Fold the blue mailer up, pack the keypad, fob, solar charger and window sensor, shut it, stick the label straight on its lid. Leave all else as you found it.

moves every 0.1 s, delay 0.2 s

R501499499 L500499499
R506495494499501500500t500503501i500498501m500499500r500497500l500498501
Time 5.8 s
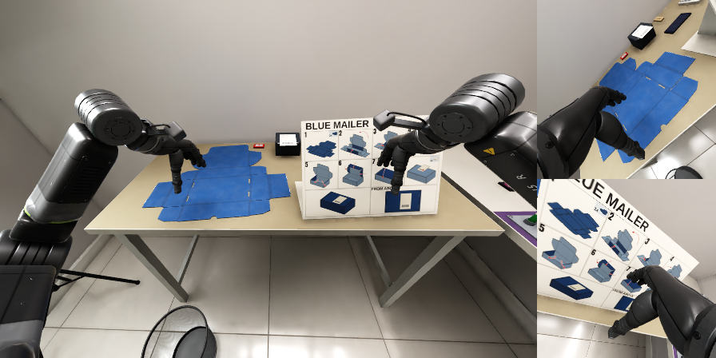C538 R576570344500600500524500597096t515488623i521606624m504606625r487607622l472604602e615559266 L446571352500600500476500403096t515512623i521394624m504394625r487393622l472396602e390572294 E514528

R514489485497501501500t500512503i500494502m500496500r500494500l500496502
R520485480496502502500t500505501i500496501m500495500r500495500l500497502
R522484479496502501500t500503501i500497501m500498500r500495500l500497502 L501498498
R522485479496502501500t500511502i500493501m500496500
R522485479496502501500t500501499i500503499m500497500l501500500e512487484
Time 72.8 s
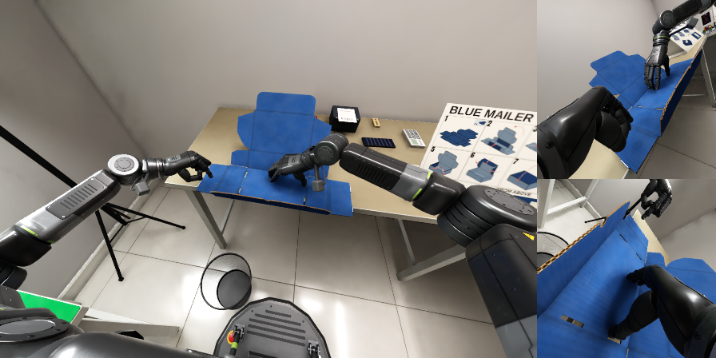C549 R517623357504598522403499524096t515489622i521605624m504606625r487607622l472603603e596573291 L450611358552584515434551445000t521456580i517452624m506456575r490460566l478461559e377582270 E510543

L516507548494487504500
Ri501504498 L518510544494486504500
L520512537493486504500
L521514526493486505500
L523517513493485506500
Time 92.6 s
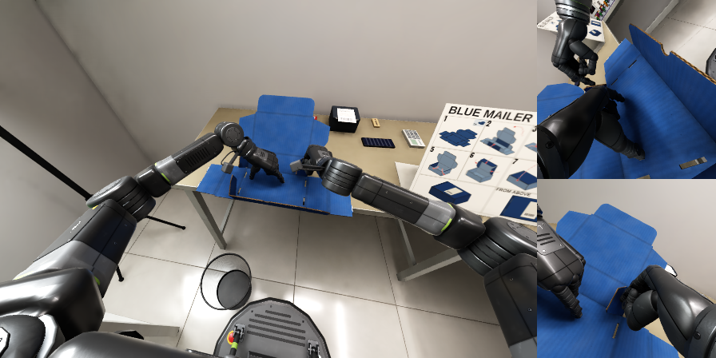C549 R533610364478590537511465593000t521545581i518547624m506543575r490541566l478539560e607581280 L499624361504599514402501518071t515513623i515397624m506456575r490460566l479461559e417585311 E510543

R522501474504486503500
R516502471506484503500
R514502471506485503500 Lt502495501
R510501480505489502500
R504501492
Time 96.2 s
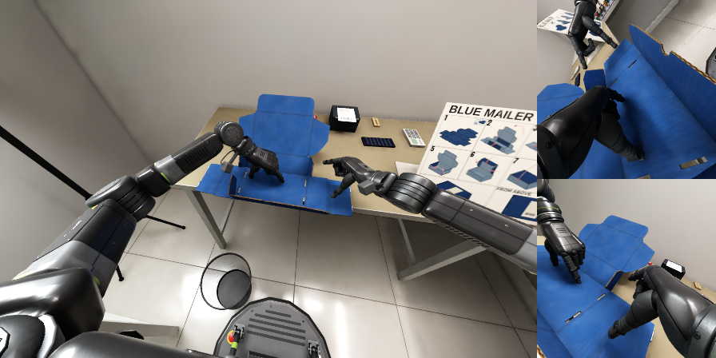C549 R550610350453584529491463592071t515488623i515605624m506543575r490541566l478539560e628573256 L499623361503599514402501518071t515513622i515397624m506456575r490460566l479461559e417584311 E510543

R501504516493504516500
R499508512494507515500 Li501512503
R496514508495509514500
R495517506495510514500
R494516505495510514500
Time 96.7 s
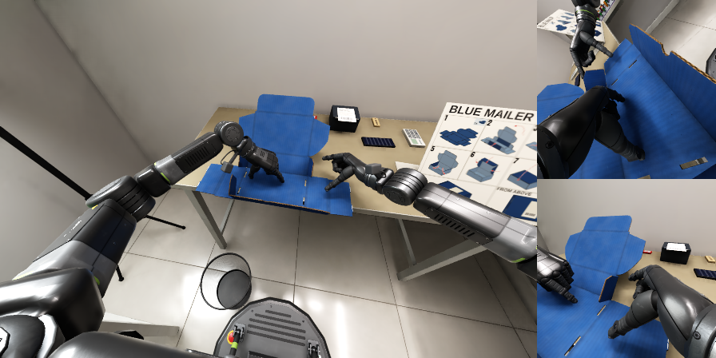C549 R549613357433570524510475596071t515488623i515605624m506543575r490541566l478539560e626576259 L499623361503599514402501518071t515513622i515397624m506456575r490460566l479461559e417584311 E510543

R490514505496508511500
R485510505498506508500
R478504506499503504500
R474501506t500501500e483514510
R476499505501500499500e485511510
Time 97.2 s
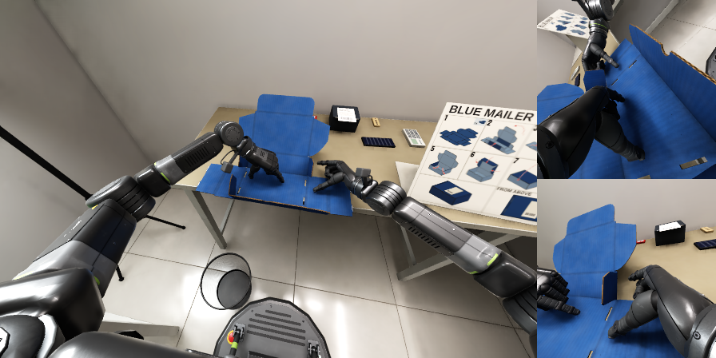C549 R543619360423557530527486595071t515488623i515605624m506543575r490541566l478539560e618592258 L499623361503599514402501518071t515513622i515397624m506456575r490460566l479461559e417584311 E510543

R481499502501500498500t500501501i500498501e487511506
R488498498502501496500t500502501e492510501
R492495495503501495500t500504501
R494496494504500495500t500507502i501497501
R494496494504500495500t500515503i501488503m500500497r500500498l501501498
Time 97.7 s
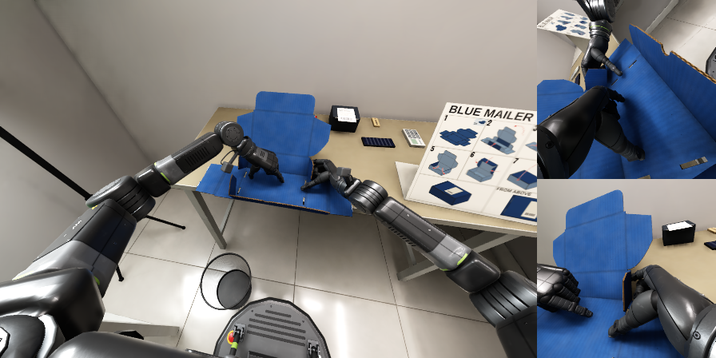C549 R534619362426559532528483595069t515490624i514604624m506543575r490541566l478539560e611598261 L499623361503599514402501518071t515513622i515397624m506456575r490460566l479461559e417584311 E510543

R494495494504500494500t501524503i502477505r500500497l501500497
R493496494504500494500t501527502i503472504m500500497l501500497
R492497494504500494500t501530499i503467502m500500497r500500497l501500497
R491498493503499494500t501528496i504466498m500500497r500500497
R491498494502499496500t501522495i503469496m500500497l500500498
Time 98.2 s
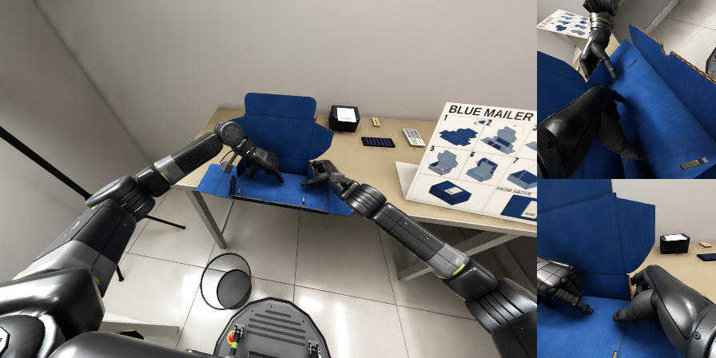C549 R534617360432563538528474592038t516514628i514590628m506543572r490541563l479539557e610602259 L499623361504599514402501518071t515513622i515397624m506456575r490460566l479461559e417584311 E510543

R490499494502498497500t502522488i505465488r500500498l500500498
R490500495t500505495i503477493r500500499l500500499
R490501495t498497499i502482495m500500502r500500502l500500502
R491503495500498500500t496480506i500494499m500501505r500500505l500501504 Lt503495501i499510502l500500501
R491505495t497475505i501500499l500500505
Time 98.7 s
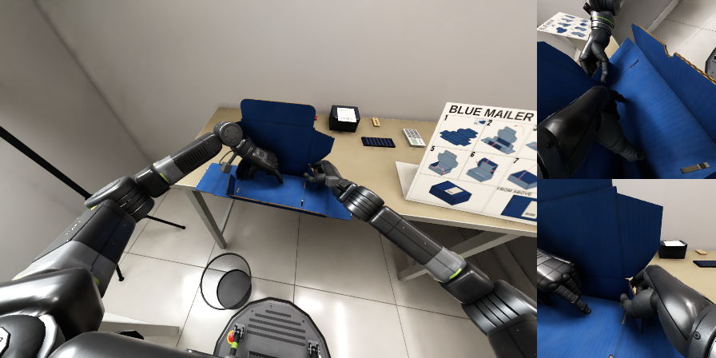C549 R533617359438566541528469591000t519548618i515572627m506543567r490540560l479539554e609603258 L498623360504599514402502519070t515512622i517399625m506456575r490460566l479461559e416585311 E510543

R492509496t497469503i502505499m500501506
R493511498t498468499i503508498r500500502 Li498510502
R495512499t498468497i502513499m500500505
R498510500t499475496i501517498m500499504
Rt498477497i501517499m500499501
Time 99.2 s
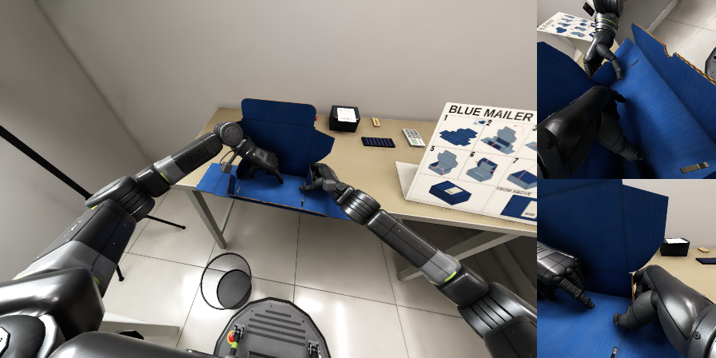C549 R532620358437566541527469591041t516508624i515584625m506544573r490540566l478539559e608605258 L499623361504599514402501519069t515512622i517399625m506456575r490460566l479461560e417585311 E510543

Rt495480497i501512499
R498508499t491483497i500505500m500500498 Lt504496501i498510502
Rt488487496i500499500
Rt488503500i499489502
Rt490516502i500480504m500500497r500500498l501500498 Li498510502
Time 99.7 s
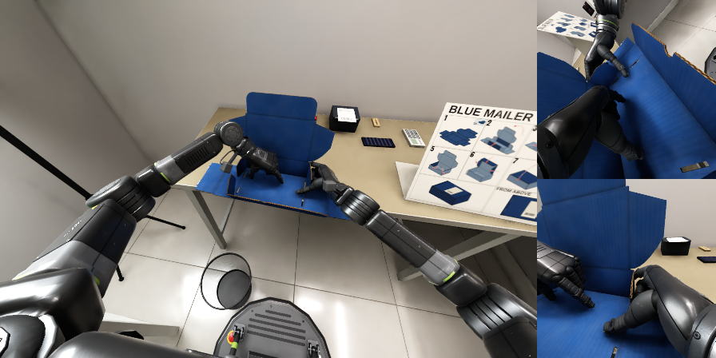C549 R532620358436565541527470591068t526492624i516605623m506544575r490540566l478539559e608605258 L499623361504599514402501519069t515511622i516398625m506456575r490460566l479461560e417585311 E510543

Rt491529502i500470503r500500497
Rt492536500i502467500m500500497l501500497 Li498510502
Rm500500497r500500497
Rt496514498i502481498m500500497r500500497l501500498
Rt499500500i500489500m500500497l501500498
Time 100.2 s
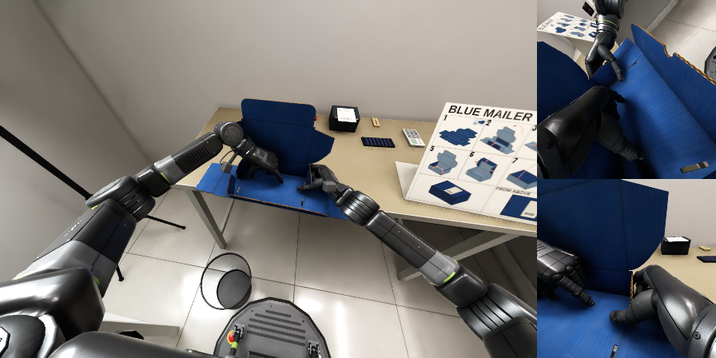C549 R532621358436566541527469591033t521516626i515584626m506544571r490540563l479539557e608605258 L499623361504599514402501519069t515512622i515399625m506456575r490460566l479461560e417585312 E510543

Rt500494500i499493500m500500497r500500497l500500498 Lt504497501l500500499
Rt500490500i499498500m500500497l500500498
Rt499489500i499501500m500500497r500501497l500500498
Rt498489500i499504500m500500497l500501498 Lt504497500
Rt496491500i500501500m500501499
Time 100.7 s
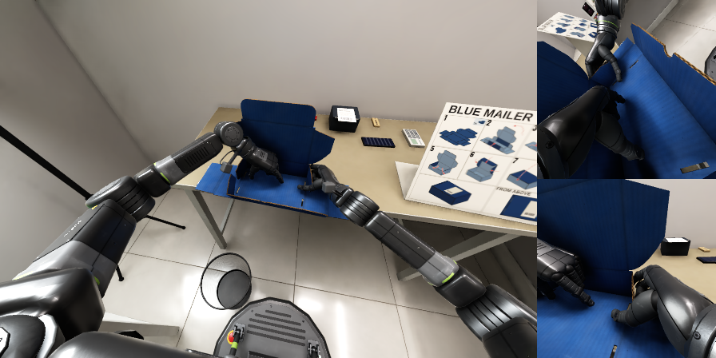C549 R532621358437566541527469591034t522515625i515584626m506544566r490540559l479539554e607606257 L499623360504599514402501519069t515512622i515400625m506456575r490460566l479461559e417585311 E510543

Rt495499499i501493499m500500501r499501500l500501500 Ll500500501
Rt492499499m500500503r500501502l500500502 Lt504497501i499509502
Ri501495499m500499504r500500503l500500503
Rt493498500i501497500m500500504r500500503 Li499508501
Rm500500503r500500503l501499502 Lt504496501
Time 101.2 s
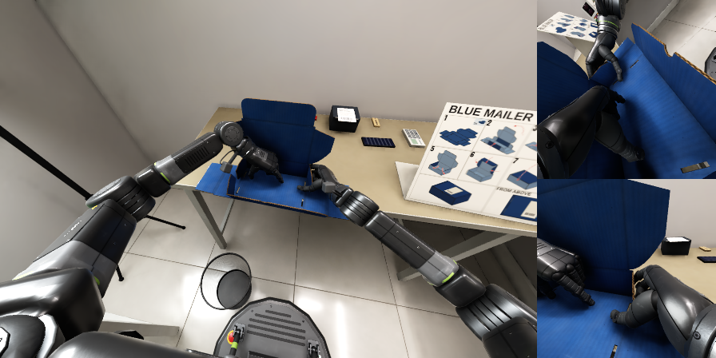C549 R531621358437566541526469591035t522514624i514584625m506544566r490541559l478540553e607606257 L499623361504599514402501519069t515512622i515400625m506456575r490460566l479461560e417585311 E510543

Rt493497500i500498501m500500503l501499502
Rr500499502
Rm500500502r500499502l500500502 Li500509502
Ri501497500 Li500510502
hold
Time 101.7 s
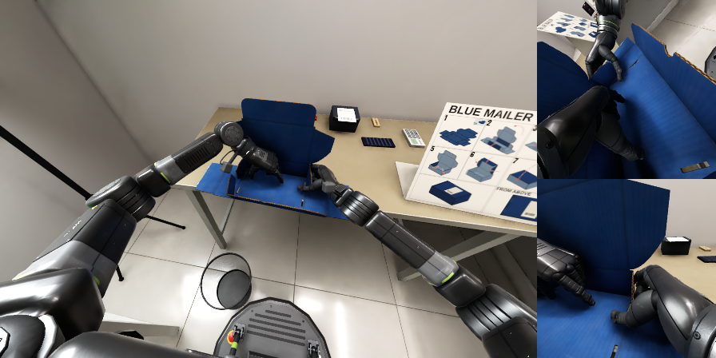C549 R531621358436566541527469591036t522514624i514585626m506544571r490540563l479539557e607606257 L499623361504599514402501519069t515512622i515399625m506456575r490460566l479461560e417585311 E510543

Rm500500501
Rt493497500r500500501
Ll501499500
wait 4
R498498497500502499500
R497494495500504499500 Ll500501500
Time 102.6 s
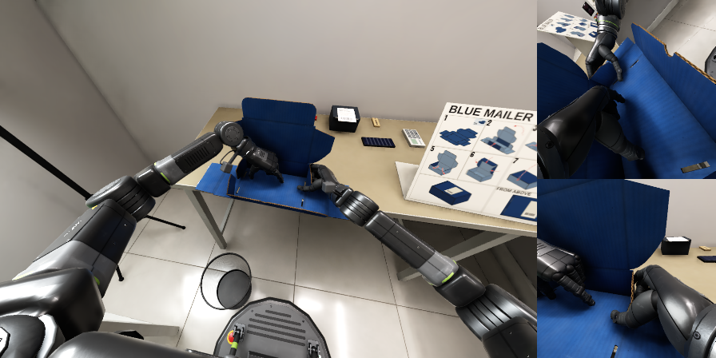C549 R531621358436566541527469591036t522514624i515585625m506544572r490540565l479540558e607606257 L499623361504599514402501519069t515512622i515399625m506456575r490460566l479460560e417585311 E510543

R496493495501503499500
R496495495
R496499496 Ll499500500
R496503496 Li500510502
R497506497
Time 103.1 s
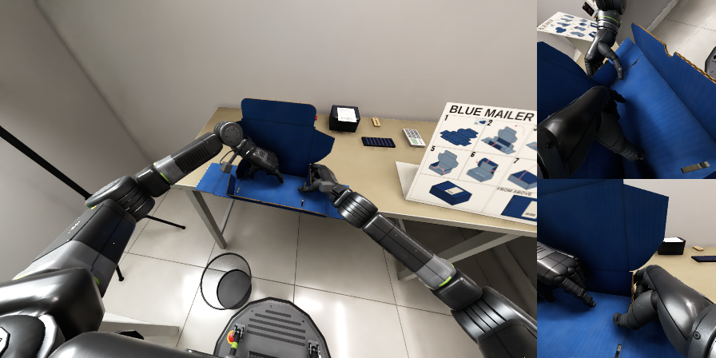C549 R531620356439567543531470590039t515511624i514588625m506544572r490540565l479540558e606608256 L499623360504599514402501519069t516512622i515399625m506456575r490460566l479461559e417584311 E510543

R497508497
R497508498
hold
hold
Ll500500501
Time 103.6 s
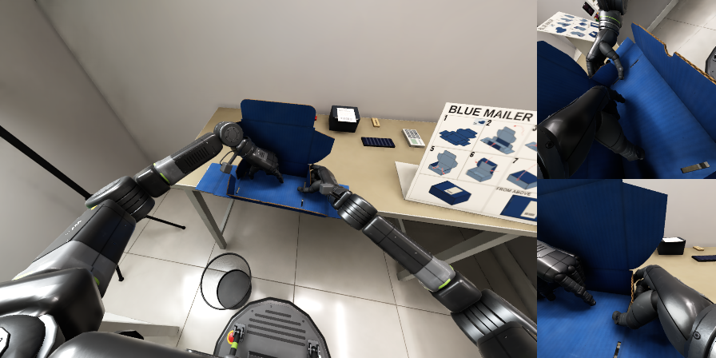C549 R531621356438566543531469590038t518513624i515590625m506544572r490540565l479540558e606608256 L499623361504599515402501519069t515512622i515399625m506456575r490460566l479461560e417585311 E510543

hold
hold
hold
Ll500499501
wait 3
R497500500t496496500i500493501l500500501
R497495501i500494501m500500501e502495504
R497494500t497490500i500501501r500500501e503495503 Li501510502
R497495498501499500500t499494500i501499500m500500502e501498500
R497497497t500491500i502505500e500501499
R497497497t500495500i502502500
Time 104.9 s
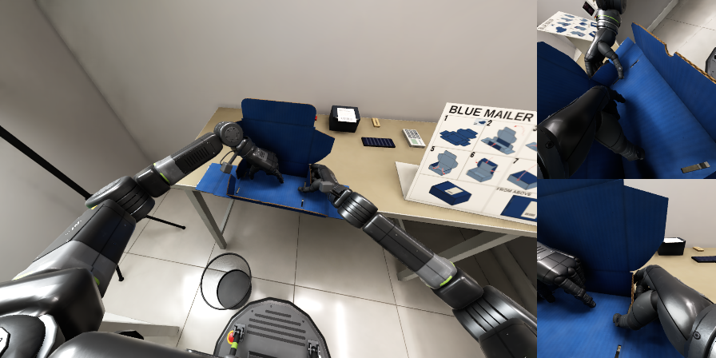C549 R531620356439566543531470590043t515509624i513590625m506544573r490540565l478540559e606607257 L499623360504599514402501519069t516512622i516399625m506456575r490460566l479461560e417585311 E510543

R497497497t500491500i503507501 Ll499500500
R497497497t500488499i504510499 Li499510502
Ri504508498
R497499499
R498502499i503501500
